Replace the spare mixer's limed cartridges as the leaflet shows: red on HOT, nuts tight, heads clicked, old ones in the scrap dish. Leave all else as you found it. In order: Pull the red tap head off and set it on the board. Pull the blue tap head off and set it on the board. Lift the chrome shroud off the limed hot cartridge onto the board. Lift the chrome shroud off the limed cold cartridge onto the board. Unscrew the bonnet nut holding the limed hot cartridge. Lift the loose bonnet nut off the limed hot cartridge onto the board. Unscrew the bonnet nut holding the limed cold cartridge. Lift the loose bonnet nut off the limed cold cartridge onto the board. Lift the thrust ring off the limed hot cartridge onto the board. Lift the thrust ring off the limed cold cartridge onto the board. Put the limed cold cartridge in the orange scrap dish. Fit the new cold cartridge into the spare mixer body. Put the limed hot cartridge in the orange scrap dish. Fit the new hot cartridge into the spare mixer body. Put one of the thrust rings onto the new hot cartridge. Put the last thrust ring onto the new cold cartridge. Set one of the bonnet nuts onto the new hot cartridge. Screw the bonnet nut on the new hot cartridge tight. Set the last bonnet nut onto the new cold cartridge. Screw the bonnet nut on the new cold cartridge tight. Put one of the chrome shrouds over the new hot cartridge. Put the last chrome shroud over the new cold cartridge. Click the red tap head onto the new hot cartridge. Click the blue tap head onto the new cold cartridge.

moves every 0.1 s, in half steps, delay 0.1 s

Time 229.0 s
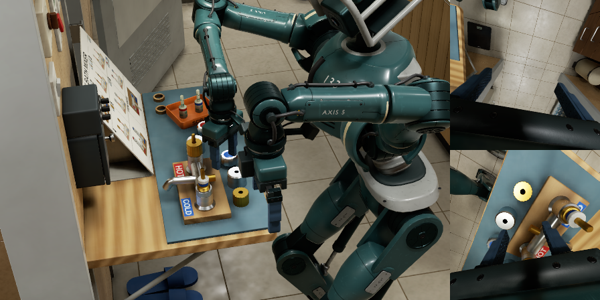C536 R490789629500600501442501419059e482717703 L509718504500600499518499402110e580679522

R534544463499462498500
R530542468500464500500
R525536475500464500500
R517530481500466500500
R507518492500478500500
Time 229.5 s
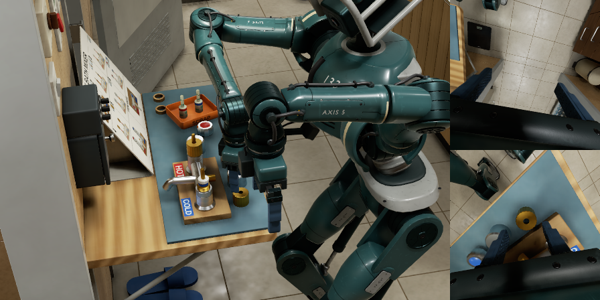C536 R498799621501600501472501404059e479723691 L509718504500600499518499402110e580679522

hold
hold
hold
R502520499
R502540499
R500552500
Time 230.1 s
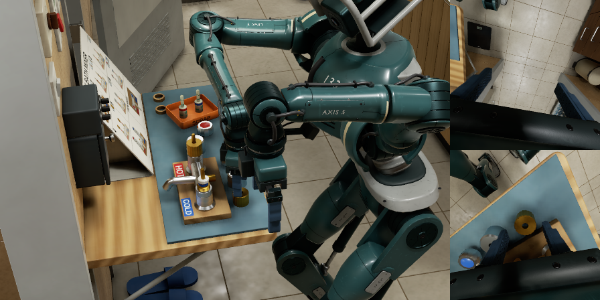C536 R498802620501600501478501402059e479726689 L509718504500600499518499402110e580679522

R498548501e498522496
R500532500e499510494
R499514498
R500506500
hold
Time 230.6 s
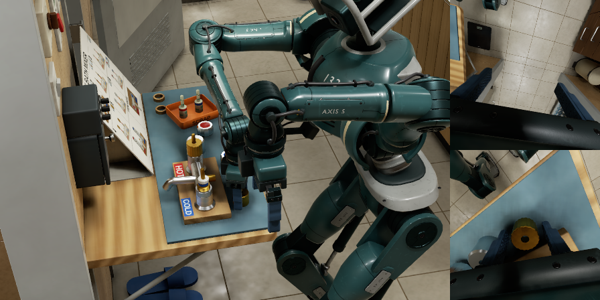C536 R498812620501600501478501402059e479730687 L509718504500600499518499402110e580678522

hold
R500498500498500501460
R500498500498500501460
R500500500500500500460
R500500500500500500460
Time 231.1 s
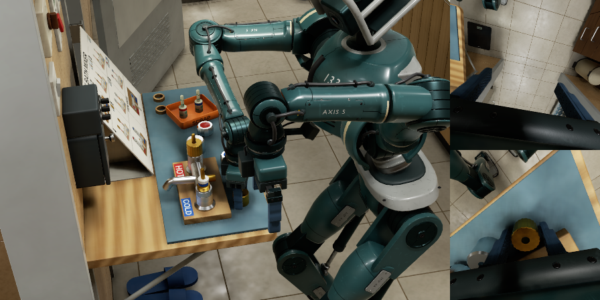C536 R498812620500600500478500402046e479731688 L509718504500600499518499402110e580678521

R500500500500500500490
R500500500500500500490
R500500500500500500490
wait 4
R500476500
R500448500500498500500
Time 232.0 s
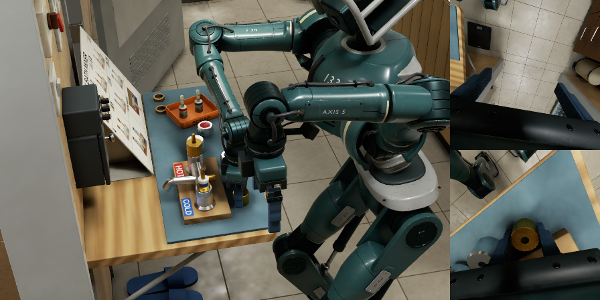C536 R498812620500600500478500402040e479731688 L509718504500600499518499402110e580678521

R499422498500484500500
R495408498500470500500
R489398497500462500500
R481396494502460499500
R467400490502460499500
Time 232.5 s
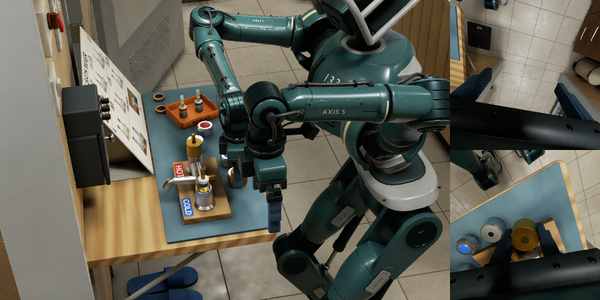C536 R497792620500600500496500400040e480721691 L509718504500600499518499402110e580678521

R451410486500460500500e511462499
R431432478500460500500
R418456474500460500500
R428498477500462500500
R446526484499458503500
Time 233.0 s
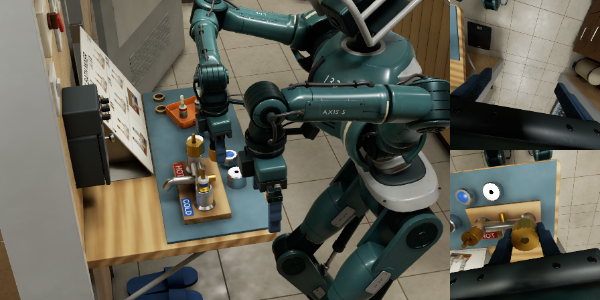C536 R483772615501600501532500405040e481714690 L509718504500600499518499402110e580679522

R473526492499440503500
R489510497499422503500e498510496
R499502498501414502500e499504498
R500500500500412500500
R500500500500412500500
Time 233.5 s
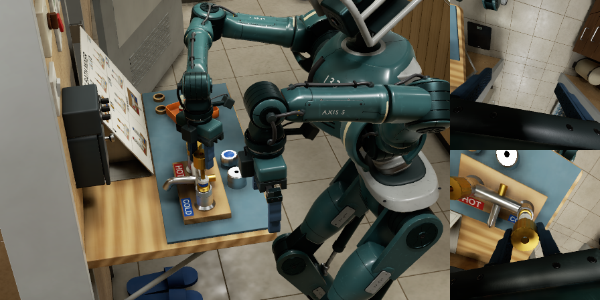C536 R475776613500600500579500439040e480718687 L509718504500600499518499402110e580679522

R501500502500410500500
R502498499501410502500e500502500
R500498500501418502500
R500500500500448500500
hold
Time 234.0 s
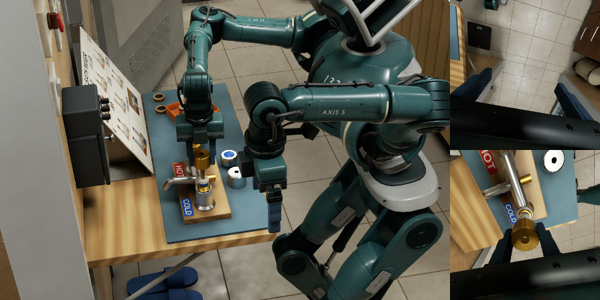C536 R475776613500600501599500514040e480720687 L509718504500600499518499402110e580679522

hold
hold
R502516499
R502534499
R500544500
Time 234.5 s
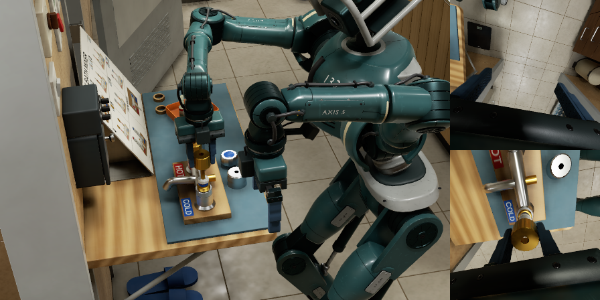C536 R475777613500600500597500522040e480722688 L509718504500600499518499402110e580679522

R497542499
R500532500
R500520500
hold
hold
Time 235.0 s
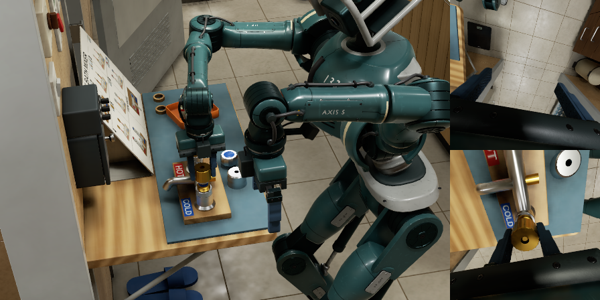C536 R475786613500600500597500522040e479727687 L509718504500600499518499402110e580679522

hold
R500508500
R500518500
R500524500
R502520499
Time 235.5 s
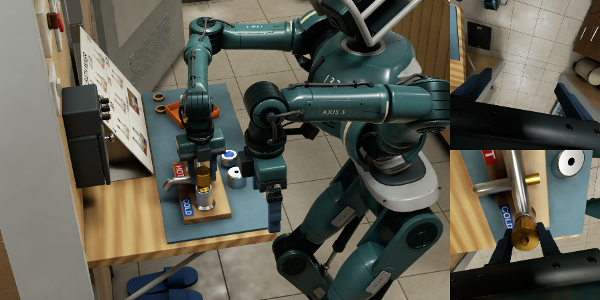C536 R475789613500600500597500522040e479728687 L509718504500600499518499402110e580679522

R502516499
R500510500500506500500e500500496
R500504500500540500500e501492497
R500500500500578500500
R500500500500596500500
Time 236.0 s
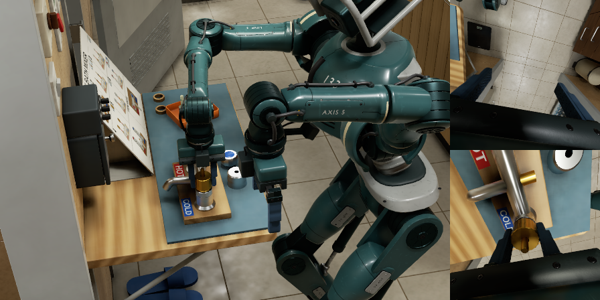C536 R475792613500600501600500503040e479729687 L509718504500600499518499402110e580679522

R500500500500598500500
R500500500500600500500e500494500
R500500500500602500500
R502500499500600500500
R502500499500600500500e501494502
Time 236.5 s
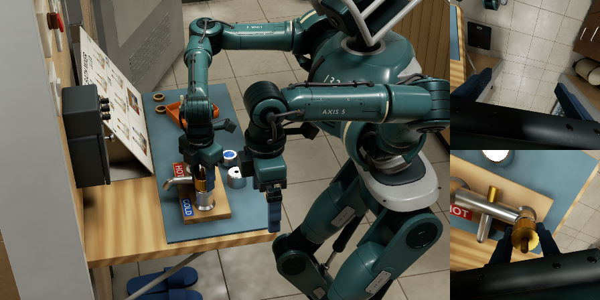C536 R475792613500600501564500423040e479728687 L509718504500600499518499402110e580679522

R502500499500600500500
R502500499500600500500
R502500499499600498500
R502500499500600500500e501490502
R502500499498600501500
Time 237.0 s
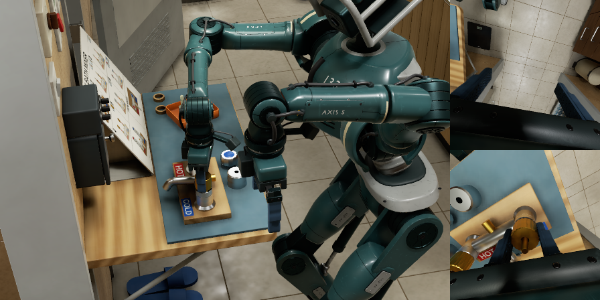C536 R475792613500600501479501402040e479728687 L509718504500600499518499402110e580679522

R502500499498600501500
R502500499498600501500
R502500499498598501500e500496500
R502500499498576501500
R502500499498552501500
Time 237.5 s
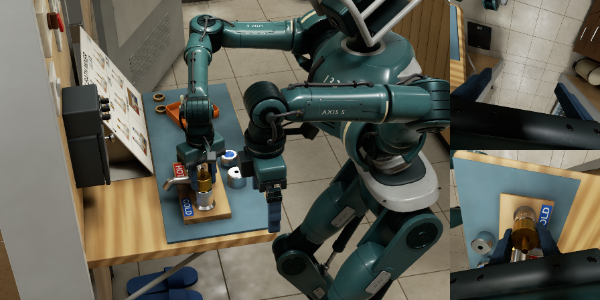C536 R475792613500600501411501455040e479726687 L509718504500600499518499402110e580679522

R502500499498526501500
hold
hold
R502502499498500501513
hold
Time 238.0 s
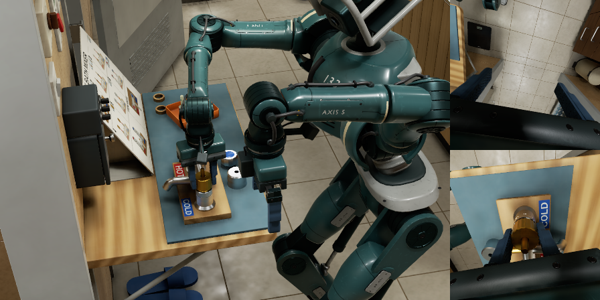C536 R475792613500600501405501470040e479726687 L509718504500600499518499402110e580679522

hold
hold
R498500501500492500500
R498500501500454500500e501494497
R499500498500414500500
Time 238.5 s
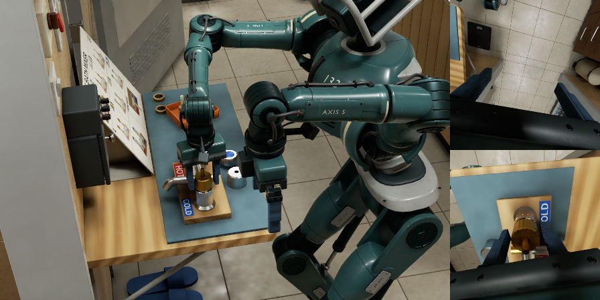C536 R475793613500600500406500465053e479726687 L509718504500600499518499402110e580679522

R499498498500392500500
R500498500500388500500
R501500502500388500500e499506498
R500502500500388500500
R500500500500388500500
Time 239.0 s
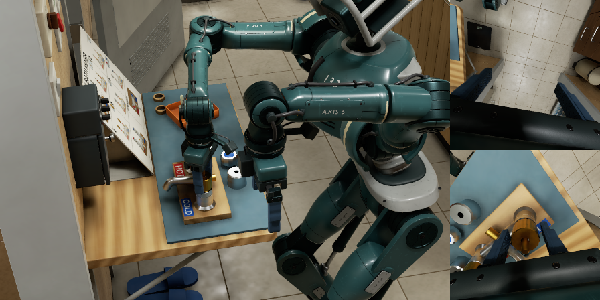C536 R476793613501600500476500403053e479727687 L509718504500600499518499402110e580679522

R500500500501388502500e500502500
R500500500501388502500
R500500500500388500500
R500500500500388500500e500502500
R500500500500388500500
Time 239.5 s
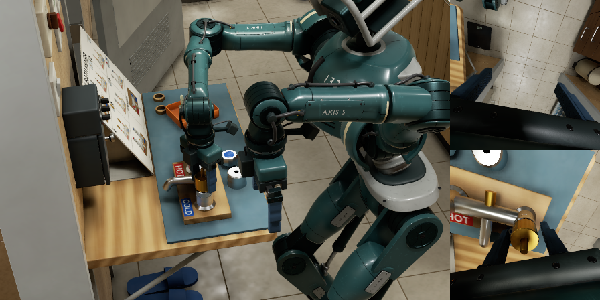C536 R475793613501600500570500429053e479729687 L509718504500600499518499402110e580679522

R500500500500386500500
R500500500500388500500e500502500
R500500500500388500500
R500500500501388502500
R500500500501390502500e500500500
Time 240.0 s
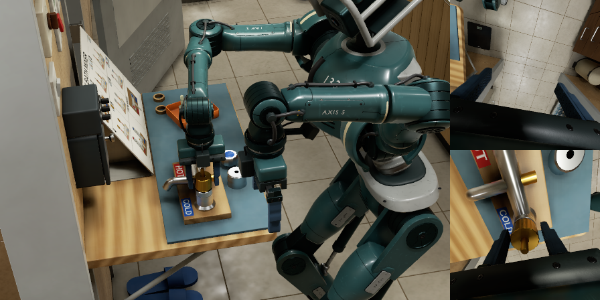C536 R475793613501600500597499524053e479729687 L509718504500600499518499402110e580679522

R500500500500390500500
R500500500500386500500
R500502500500388500500e500502500
R500500500500388500500
R500498500500388500500
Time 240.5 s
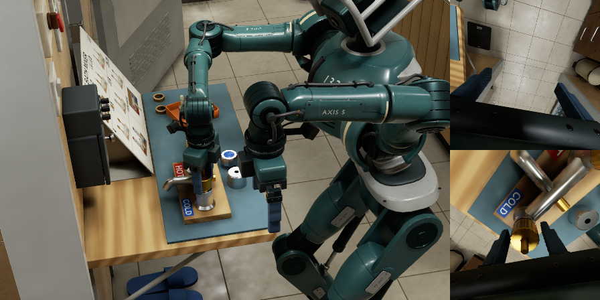C536 R476793613501600501531499595053e479730687 L509718504500600499518499402110e580679522

R500500500500390500500
R498500501498388501500e500496500
R500500500498388501500
R500500500501388502500
R500500500501388502500
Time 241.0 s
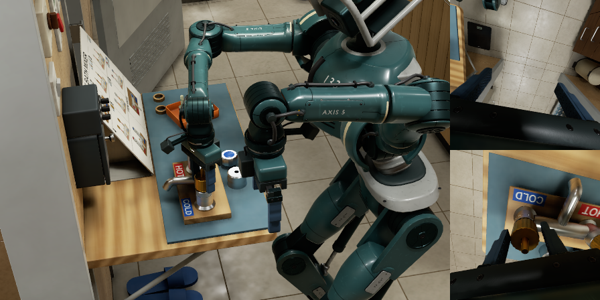C536 R475793613500600500435500576053e479730687 L509718504500600499518499402110e580679522

R500500500500396500500
R500500500500434500500e500498500
R500500500500474500500
hold
R500500500500500500482
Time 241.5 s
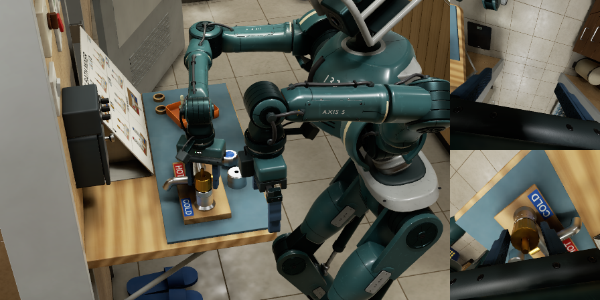C536 R475793613500600500403500525053e479731687 L509718504500600499518499402110e580679522

hold
hold
hold
hold
hold
R500500500500546500500
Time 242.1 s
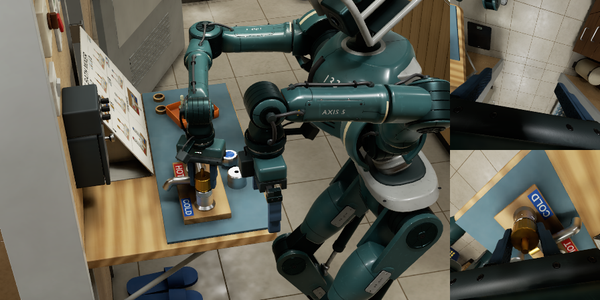C536 R475793613500600500403500525041e479731687 L509718504500600499518499402110e580679522

R500500500500590500500
R500500500500608500500e500498500
R500500500499608498500
R500500500499610498500e500496500
R500500500500610500500
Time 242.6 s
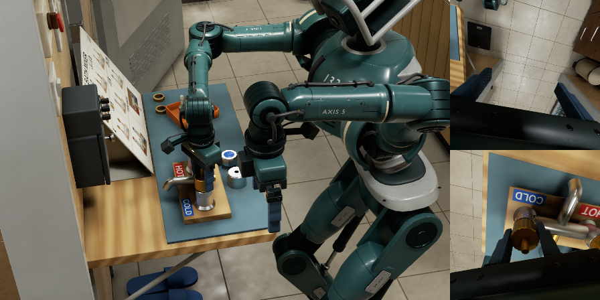C536 R475793613500600501451499587041e479731687 L509718504500600499518499402110e580678522

R500500500500610500500
R500500500500610500500e501494502
R500500500500610500500
R500500500500608500500
R500500500500608500500
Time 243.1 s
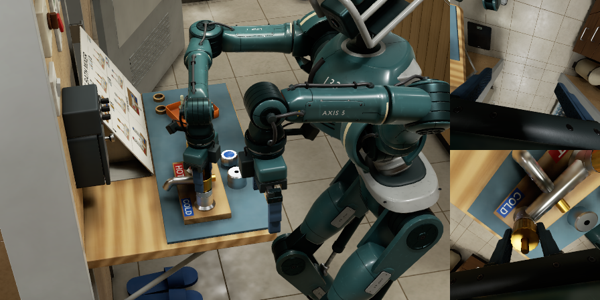C536 R475793613500600501547499588041e479730687 L509718504500600499518499402110e580679522

R500500500500610500500e500494500
R500500500498610501500
R500500500498608501500
R500500500500610500500e500498500
R500500500500610500500
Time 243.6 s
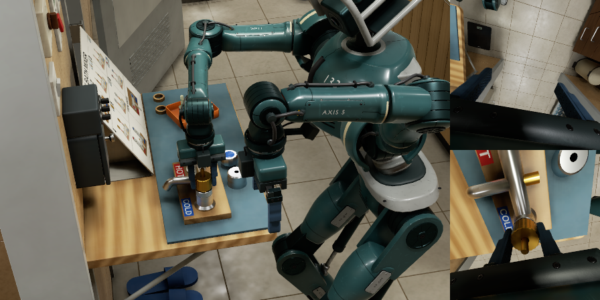C536 R475793613501600501600499509041e479730687 L509718504500600499518499402110e580679522

R500500500500608500500e501492502
R500500500500608500500
R500500500500610500500
R500500500500608500500
R500502500500610500500e500494500
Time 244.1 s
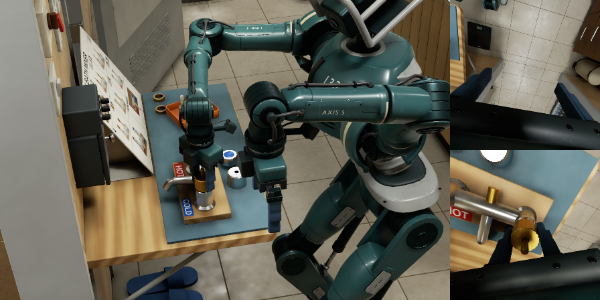C536 R475793613500600501562500421041e479729687 L509718504500600499518499402110e580679522

R500502500500610500500
R502502499500610500500
R502502499500610500500e501492502
R502502499500610500500
R500502500500608500500
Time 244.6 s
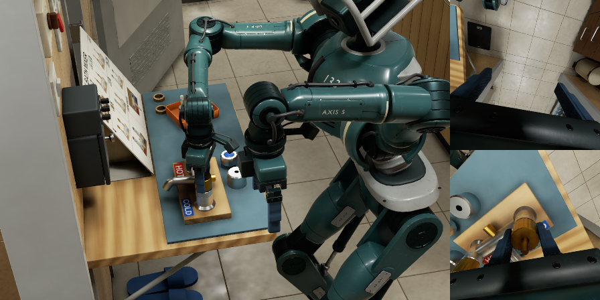C536 R475793613500600501467501406041e479727687 L509718504500600499518499402110e580679522

R500502500498608501500
R500502500498606501500e501492502
R502500499500582500500
R502500499500554500512
R502500499498528501500
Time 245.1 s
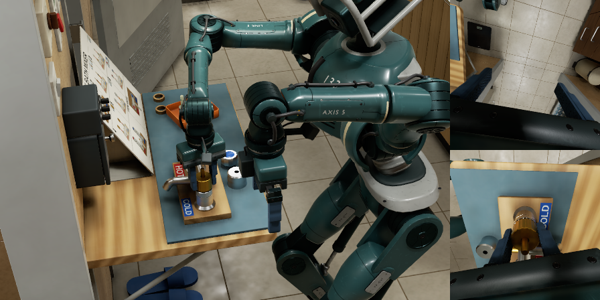C536 R475793613500600501407501463041e479726687 L509718504500600499518499402110e580679522

R500500500
hold
R500500500500492500500
R500500500502454499500
R500500500502414499500
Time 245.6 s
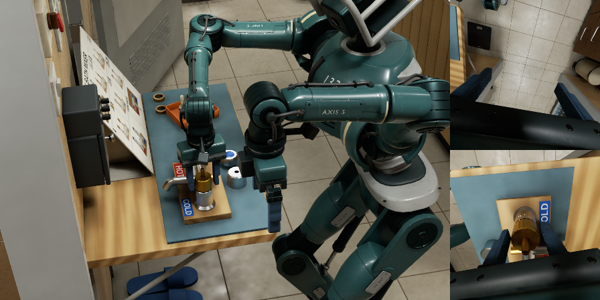C536 R476793613500600500406500465053e479726687 L509718504500600499518499402110e580679522

R500500500500392500500e500500500
R500500500500388500500
R500500500500386500500
R500502500500388500500
R498500501500390500500e500500500
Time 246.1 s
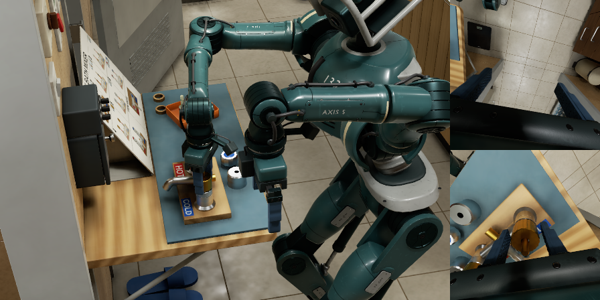C536 R476793613501600500476501403053e479727687 L509718504500600499518499402110e580679522

R500500500500388500500
R499500498500388500500
R500500500500388500500
R500500500500388500500e500502500
R500500500500388500500
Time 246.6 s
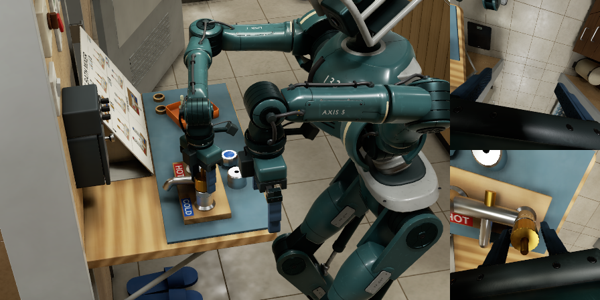C536 R475793613501600501570500429053e479729687 L509718504500600499518499402110e580679522

R500500500500388500500
R500500500500388500500e500500500
R500500500500388500500
R500500500499388503500
R500500500500388500500
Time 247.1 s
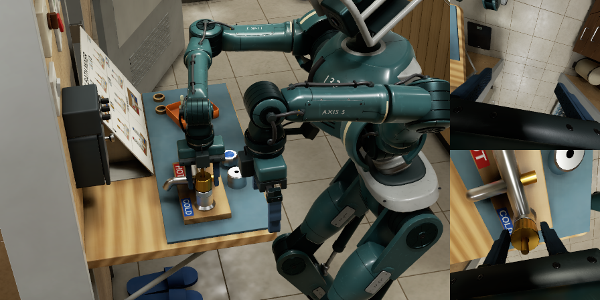C536 R475793613501600501597499523053e479729687 L509718504500600499518499402110e580679522

R500500500500388500500e500498500
R500500500500388500500
R500500500499388503500
R500500500500388500500
R500500500500388500500e500502500
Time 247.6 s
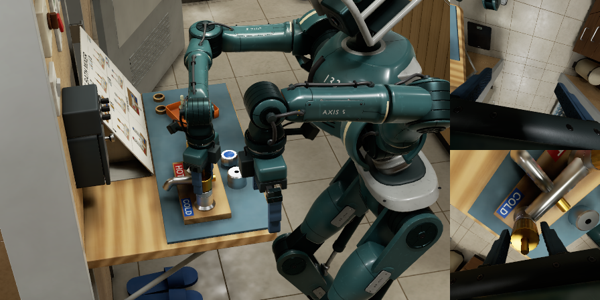C536 R475793613500600500531500595053e479731687 L509718504500600499518499402110e580679522

R500500500500388500500
R500500500500390500500
R500500500500388500500e500500500
R500500500500388500500
R500500500500388500500
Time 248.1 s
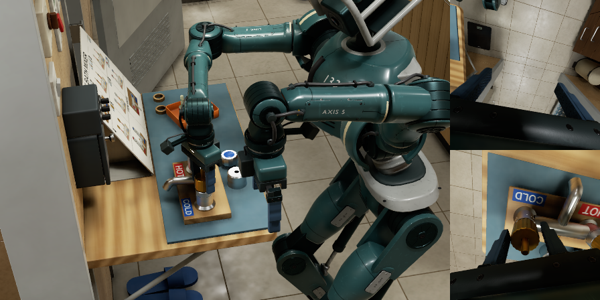C536 R475793613500600501435500576053e479731687 L509718504500600499518499402110e580679522

R500500500500396500500e500502500
R500500500498434501500
R500500500498474501500
hold
R500500500500500500482
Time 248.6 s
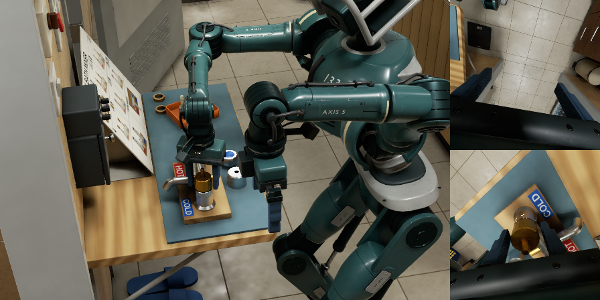C536 R475793613500600500403500526053e479732688 L509718504500600499518499402110e580678522

hold
hold
hold
hold
hold
R500500500500544500500
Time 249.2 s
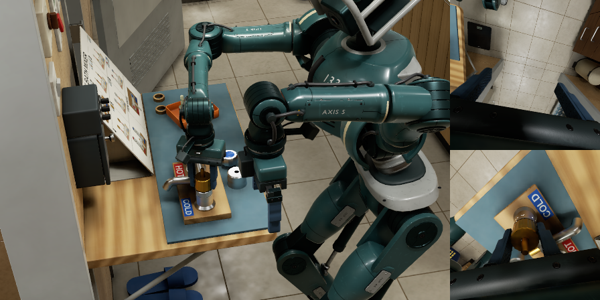C536 R475793613500600500403500526041e479732688 L509718504500600499518499402110e580678522

R500500500500590500500e501492497
R500500500500610500500
R500500500500608500500
R500500500500608500500
R500500500500610500500
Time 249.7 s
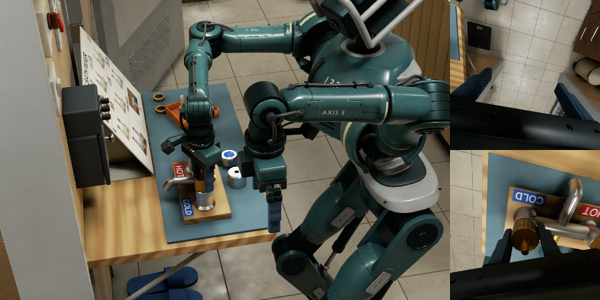C536 R475793613500600500451500587041e479731687 L509718504500600499518499402110e580679522

R500500500499612498500e500492500
R500500500499610498500
R500500500499610498500
R500500500499608498500
R500500500500610500500
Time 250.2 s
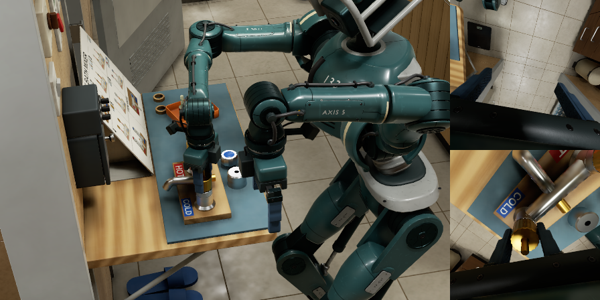C536 R475793613500600501547499588041e479730687 L509718504500600499518499402110e580679522

R500500500500610500500e500496500
R500500500500608500500
R500500500500608500500e501490502
R500500500500610500500
R500500500500610500500
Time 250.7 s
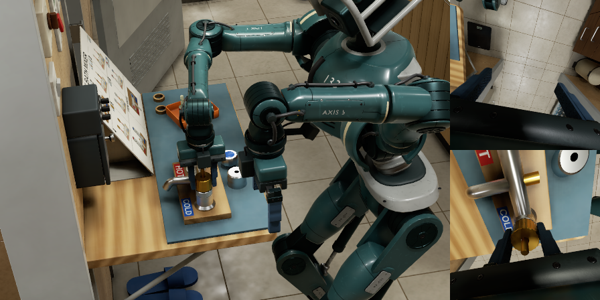C536 R475793613500600501600500508041e479730687 L509718504500600499518499402110e580679522

R500500500500610500500
R500500500500610500500e500496500
R500500500498608501500
R500500500498608501500
R500500500500610500500e501492502
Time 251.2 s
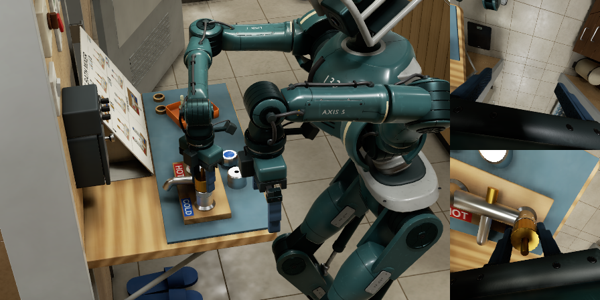C536 R475793613500600501561500421041e479729687 L509718504500600499518499402110e580679522

R502500499500608500500
R502500499500608500500
R502500499500608500500
R502500499498610501500e500494504
R502500499498610501500
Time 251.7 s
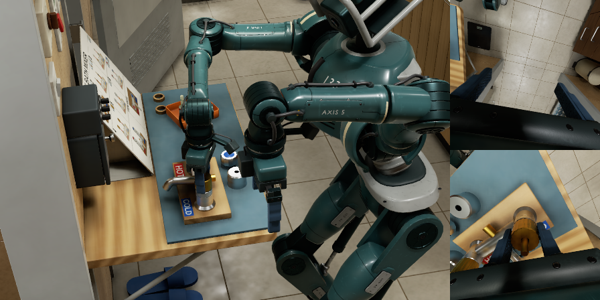C536 R475793613500600501467501406041e479728687 L509718504500600499518499402110e580679522

R502500499498608501500
R502500499498604501500e501490502
R502500499498580501500
R502500499498554501512
R500500500498528501500
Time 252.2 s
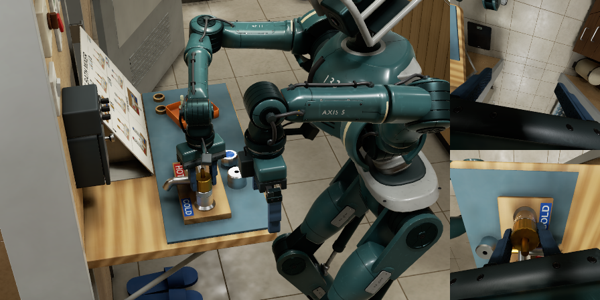C536 R475793613501600501407501463042e479726687 L509718504500600499518499402110e580679522

hold
hold
R500500500500492500500
R500500500500454500500
R500500500500412500500
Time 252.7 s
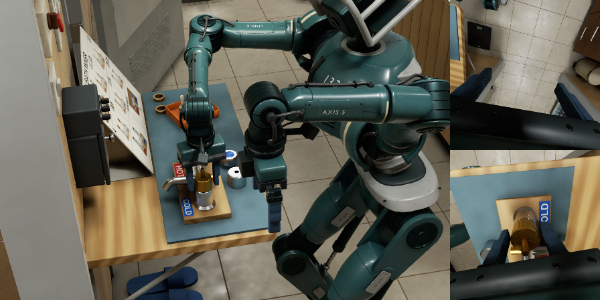C536 R475793613500600500406500465053e479726687 L509718504500600499518499402110e580679522

R500500500500392500500e500502500
R500500500501390502500
R499500498501388502500
R502500499500388500500
R500500500500388500500e500502500
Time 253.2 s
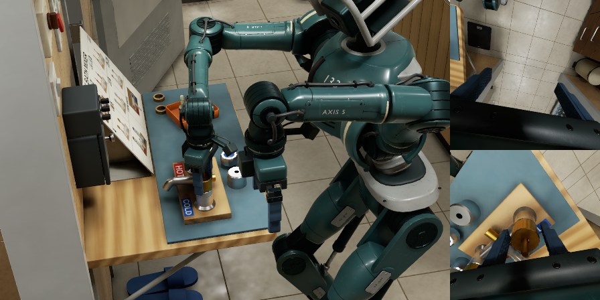C536 R475793613500600500476500403053e479728687 L509718504500600499518499402110e580679522

R500500500500388500500
R500500500500388500500
R500500500501386502500e500500500
R500500500501388502500
R500500500500388500500
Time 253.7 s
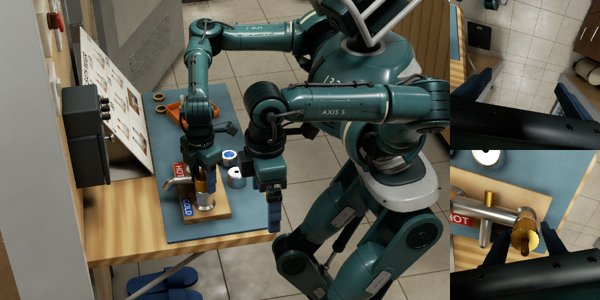C536 R475793613500600500570500429053e479729687 L509718504500600499518499402110e580679522

R500500500502388499500
R500500500500388500500e500500500
R500500500500388500500
R498500501501388502500
R500500500501388502500
